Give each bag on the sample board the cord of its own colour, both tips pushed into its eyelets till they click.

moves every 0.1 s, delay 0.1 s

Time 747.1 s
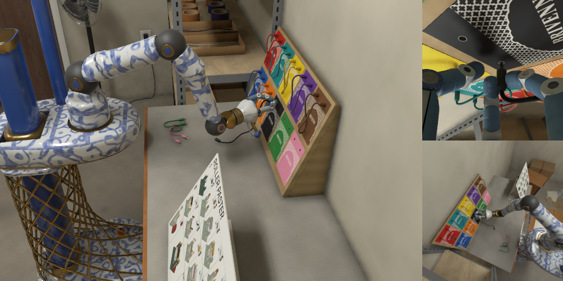C534 R555694598582496557446531579016t500481646i509520646m493502647e469623562

R502500501
R501500500
R501500500
hold
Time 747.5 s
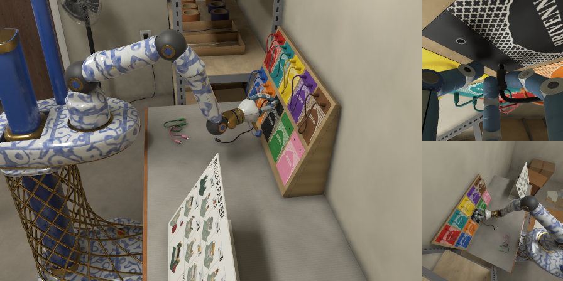C534 R556694599582496557446531579016t500481646i509520645m493502647e469623562

hold
hold
hold
hold
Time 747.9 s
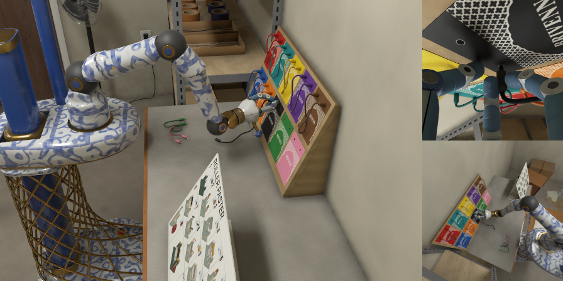C534 R556694599582496557446531579015t500481646i509519645m493502647e469623562

hold
R500499501
hold
R501500501
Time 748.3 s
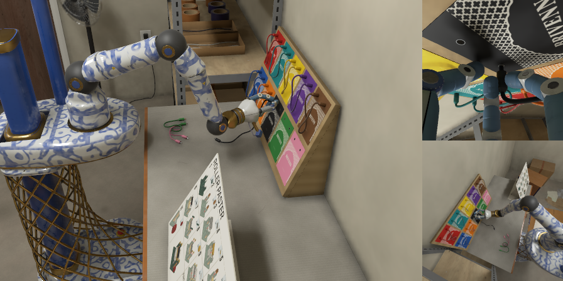C534 R556694599582496557446531579016t500481646i509519645m493502647e469623562

R502500500
R502500500
hold
hold
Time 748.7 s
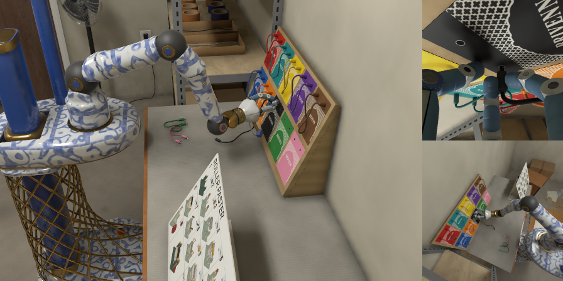C534 R557694599582496557446531579016t500481646i508520645m493502647e469623562

R501500500
R502501500
hold
R502500500
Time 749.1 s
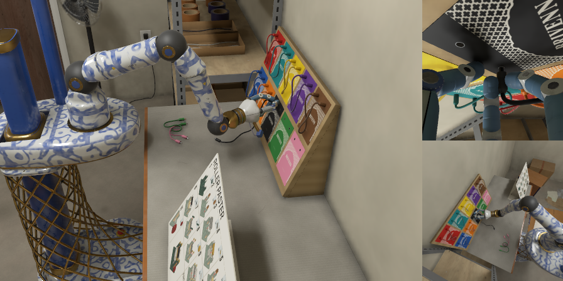C534 R557694599582496557446531579016t500481646i508520645m493502647e469624562

hold
R502500501
hold
R502501501t500499501m505501499
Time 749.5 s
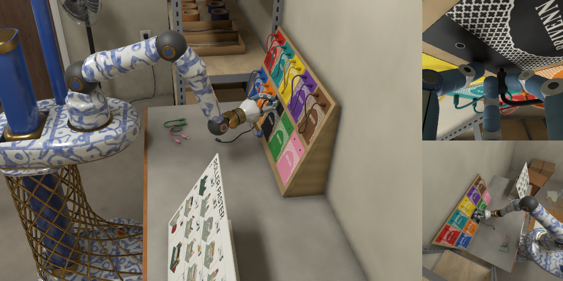C534 R557694599582496557446531579015t500482646i508520645m493502647e469624562

Rm508499497
Rt500498501m509498497
R502500501m509498497
Rt500497501
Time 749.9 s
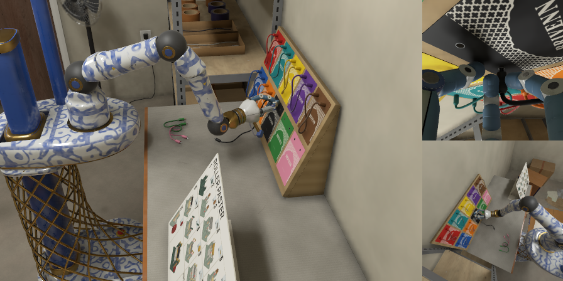C534 R557694599582496557447531579013t500482646i508520645m497500645e469624562

Rm504500499
hold
hold
R502500501499502499500
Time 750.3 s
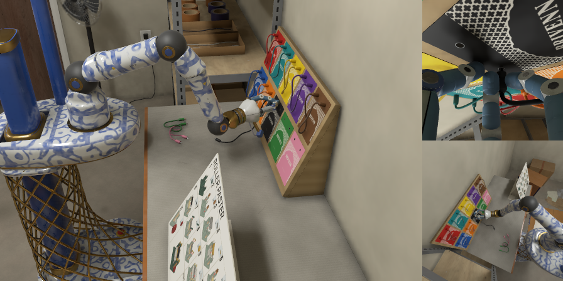C534 R557694599582496557447531579012t500481646i508520645m500498645e469624563

R501500501499504497500
R501500501499505496500
R501501501499505496500t500501500m505500498
R502500501m507499498
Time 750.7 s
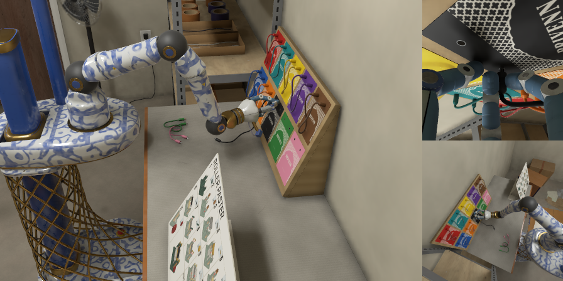C534 R557694599585494552453534581013t500480647i507520644m500498645e470624564

R502500501500501499500m508498497
R502500500i498496499
Rt500499500i497502498m505498497
Ri496505497
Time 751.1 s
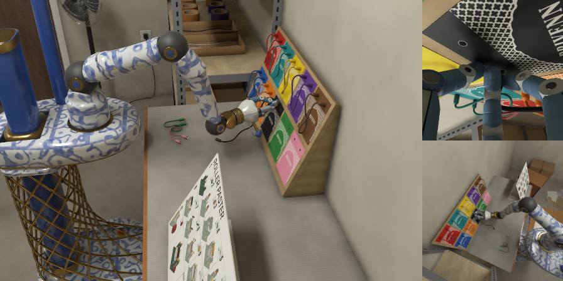C534 R557694599586492551454535582014t500482646i505517643m507496642e470625564

Rt500498500i495506496
Rt500497501
hold
R500500500t500497501
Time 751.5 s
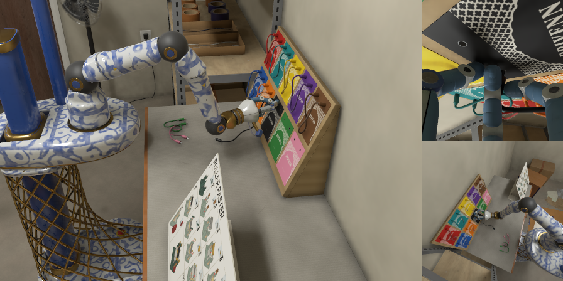C534 R557694599586492551455535582019t500482646i500523639m510494640e470625564

hold
Rt500498501
Rt500499501
Rt500500501
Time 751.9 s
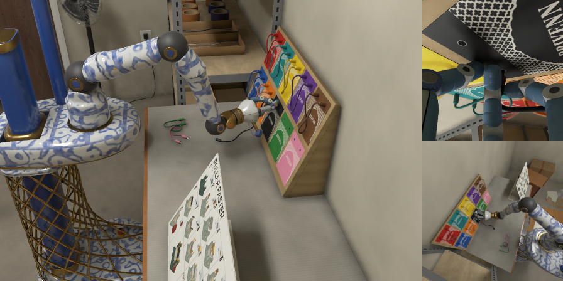C534 R557694599586492551454535582020t500481646i500524639m510494640e470625564

Rt500500501
Rt500500501
Rt500501500
Rt500500499
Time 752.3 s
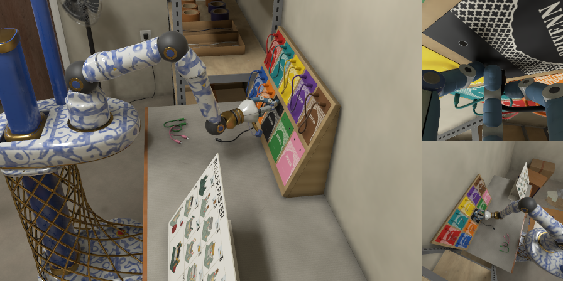C534 R557694599586492551455535582019t500482647i500524639m510494640e470625564

Rt500500499i512488507m482510506
R499500500t500494500i518491507m470517506
R498499500t500493501
R498498500t500495501i510496502
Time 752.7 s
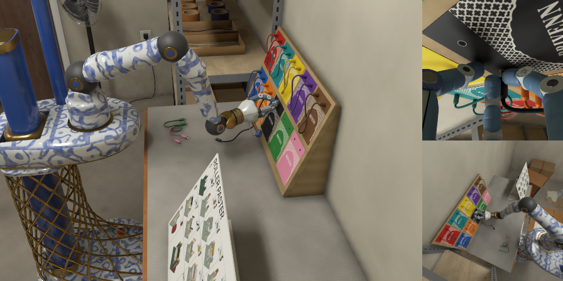C534 R557694599586492551454535582017t500479646i513515646m491505645e470625564

R498499500t500499500m493504501
R497499499
R496498499
R495497499
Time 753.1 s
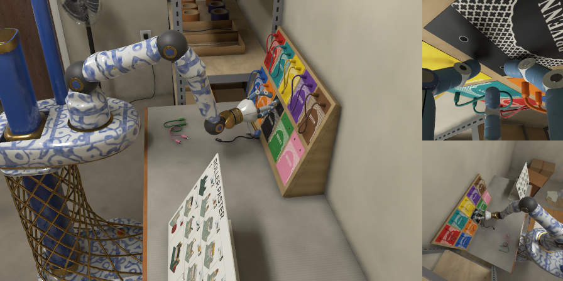C534 R556694599586492551454535582030t500477646i520511647m480511646e470624564

R494495499
R492493499
R489491499
R486487498
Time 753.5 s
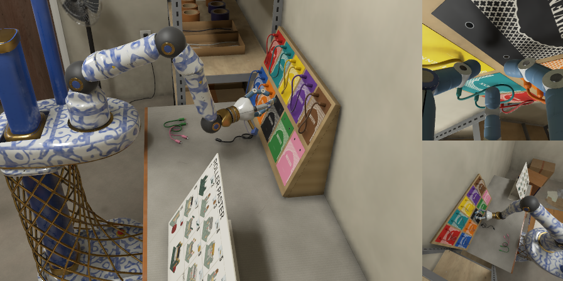C534 R553691599586492551455535582030t500477646i520511647m480511646e468621564

R484484498
R483484498
R484485498
R487488498
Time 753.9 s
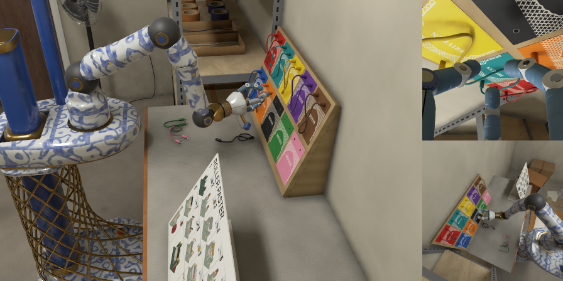C534 R545685598586493551455535582030t500477646i520511647m480511646e465614563

R491492499
R496496500
hold
hold
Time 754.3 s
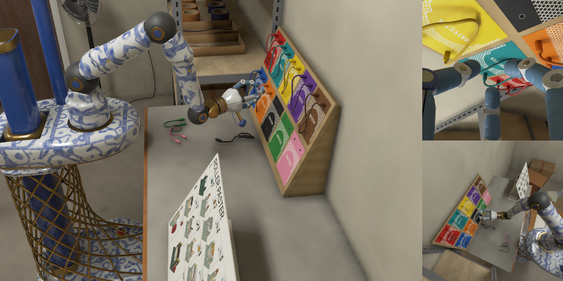C534 R542682597586492551454535582030t500477646i520511647m480511646e462610563

hold
hold
hold
hold
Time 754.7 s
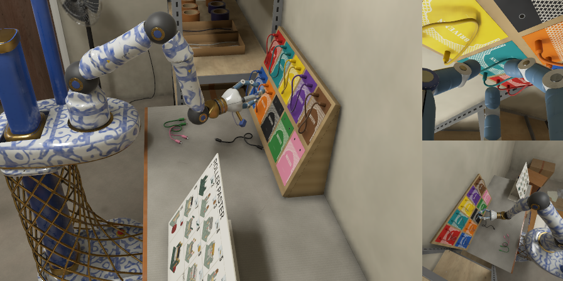C534 R542682597586492551454535582030t500477646i520511647m480511646e462610563

hold
hold
hold
hold
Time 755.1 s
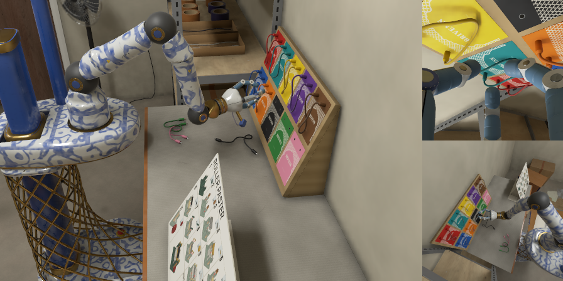C534 R542682597586492551454535582030t500477646i520511647m480511646e462610563

hold
hold
hold
hold
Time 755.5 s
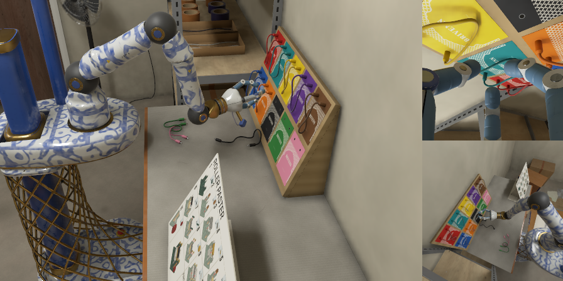C534 R542682597586492551454535582030t500477646i520511647m480511646e462610563

hold
hold
hold
hold
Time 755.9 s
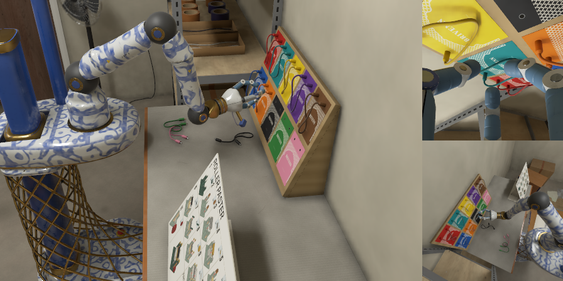C534 R542682597586492551454535582030t500477646i520511647m480511646e462610563

hold
hold
hold
hold
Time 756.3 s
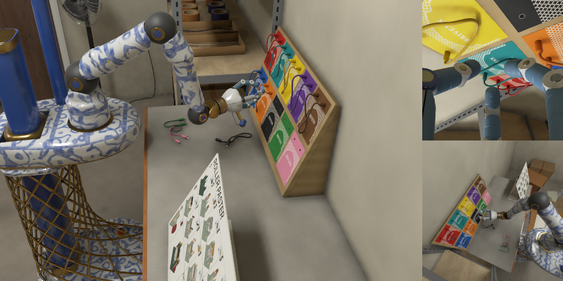C534 R542682597586492551454535582030t500477646i520511647m480511646e462610563

hold
hold
hold
hold
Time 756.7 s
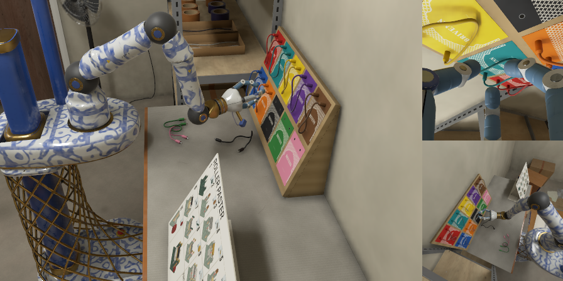C534 R542682597586492551454535582030t500477646i520511647m480511646e462610563

hold
hold
hold
hold
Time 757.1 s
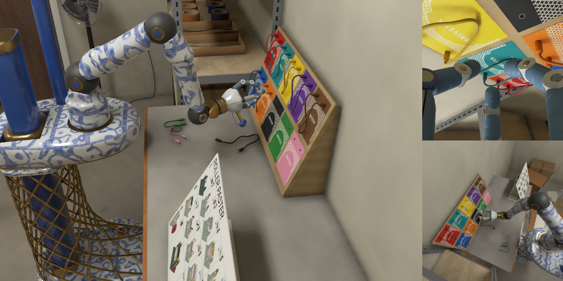C534 R542682597586492551454535582030t500477646i520511647m480511646e462610563

hold
hold
hold
hold
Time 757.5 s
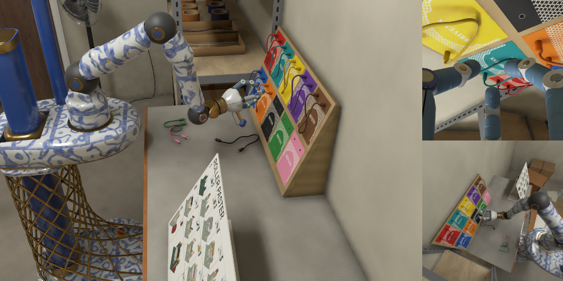C534 R542682597586492551454535582030t500477646i520511647m480511646e462610563

hold
hold
hold
R493499498501501504500t500502500i498499500m502499500
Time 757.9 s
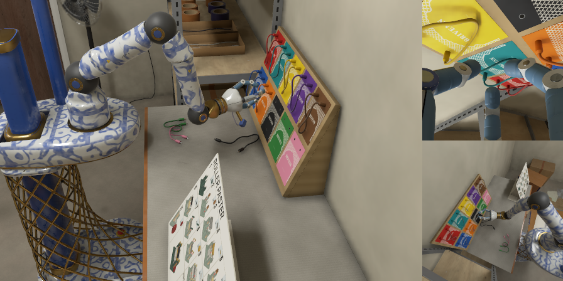C534 R542682597586492551454535582030t500477646i520511647m480511646e462610563

R486499497503503511500t500503499i495497498m504498499
R480497497508508525500t500514494i482490490m517490491
R477497497512512537500t500502500i499499500m501500500
R475498497512514536500t500509496i489493494m512493494
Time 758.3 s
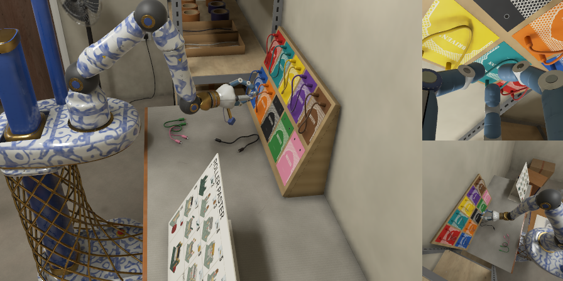C534 R536682596589513544455515588009t500485643i510506642m489506642e455600564

R475499496511514531500t500495504i508504505m493504505
R476499497511515528500t500503500i496498499m504498499
R476498496511517526500t500494503i508505504m492504504
R477498497512519525500t500497501m495503502
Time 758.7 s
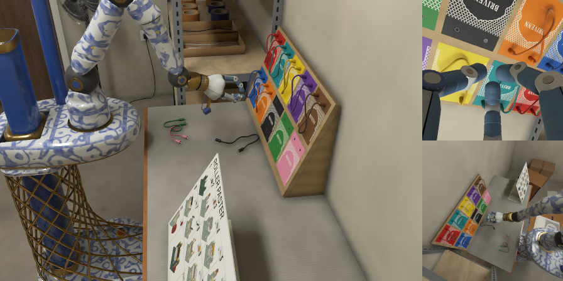C534 R524682594583547529477481595010t500485645i510506644m489506644e435583568

R479500497512520524500
R482503496512522524500
R486507497512524524500
R492512498513526525500
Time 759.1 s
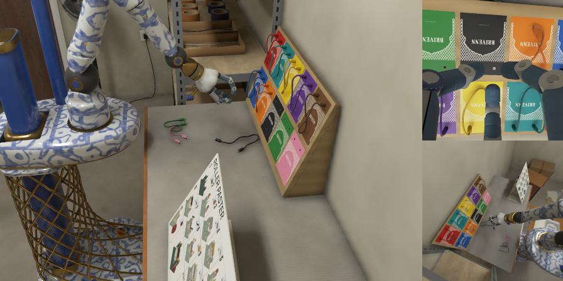C534 R515684591569571515519462591021t500481646i516509646m484509646e422577572

R498516499513527526500
R502520499512528526500
R504523499512530526500
R505524498511532526500
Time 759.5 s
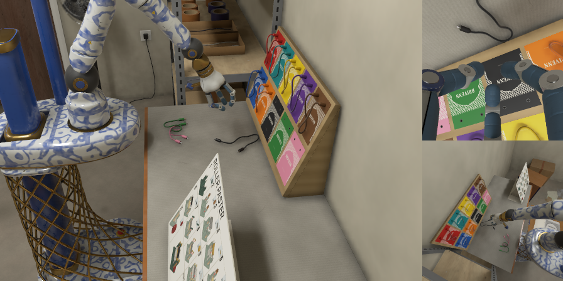C534 R513693591541591508568464564021t500481646i516509646m484509646e427579578

R505524498509532527500
R504524498508532527500
R504525498507532527500
R504525498506532528500
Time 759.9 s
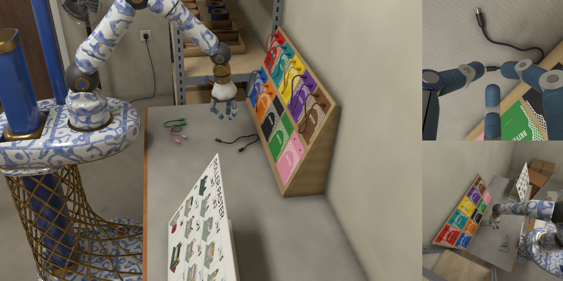C534 R514704590505599509598494517021t500481646i516509646m484509646e444590584

R503526498504532529500
R503527498502533532500
R502526499501533533500
R501522499501523523500
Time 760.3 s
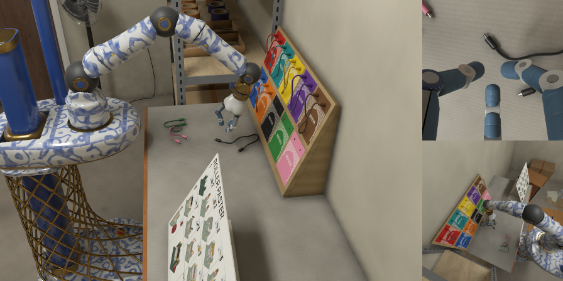C534 R514715590466592521586539469021t500481646i516509646m484509646e464612583

R499516499501510511500
R498507500501503504500
hold
hold
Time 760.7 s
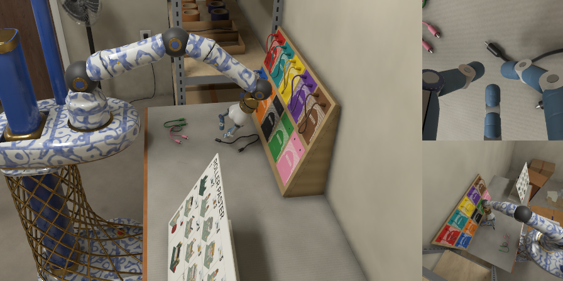C534 R514720590455585528573553456021t500481646i516509646m484509646e471628580

hold
R500500500
R500502500500500501500
R495511505503501505500
R490521509506502509500
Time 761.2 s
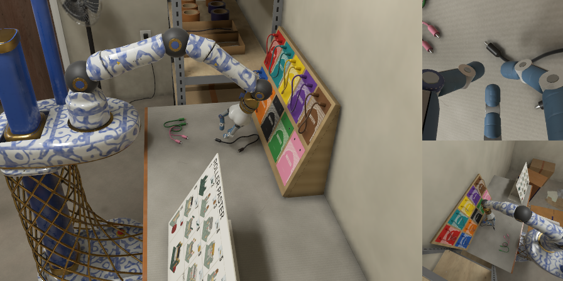C534 R514721590454584528572554457021t500481646i516509646m484509646e472628580

R488525511507503511500
R488524510506503510500
R491519507504501506500
R495513505
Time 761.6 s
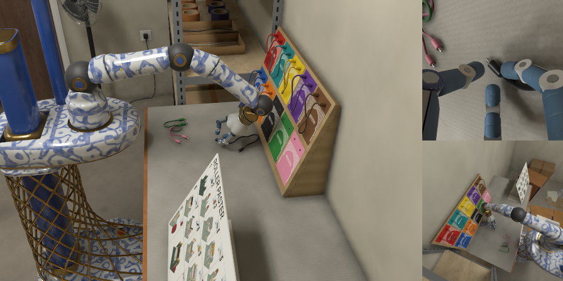C534 R509730595443574537562567459021t500481646i516509646m484509646e475641577

R497506502
hold
R499503501i502504502m498504502
R499503501500500501500m498505502
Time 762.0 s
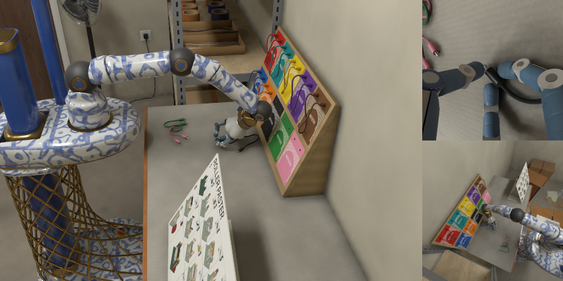C534 R507733596442572538561569461018t500481646i515506645m485506645e475644577

Ri502506503
Rm497506503
Rt500505500i489496499m511496499
Ri486496497m514496497
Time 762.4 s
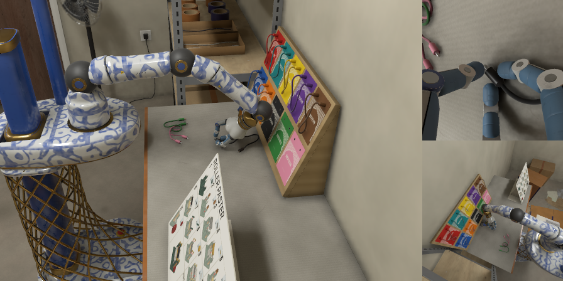C534 R507733596442572538560569461018t500481646i515506645m485506645e476644577

Ri485498497
Ri482499494
Ri482500493
hold
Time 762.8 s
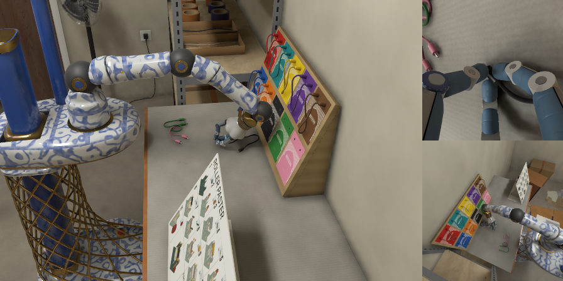C534 R507733596442572538560570461008t500486646i510502646m488502646e476645577

Ri484501493
hold
hold
hold
R499497499
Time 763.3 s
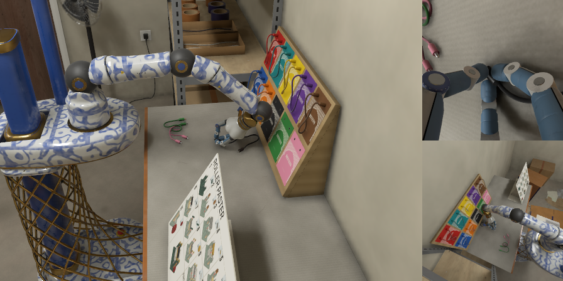C534 R507733596442572538560570461008t500486646i509502646m487502647e476645577

R499494500
R500490500
R500487500
R500485500
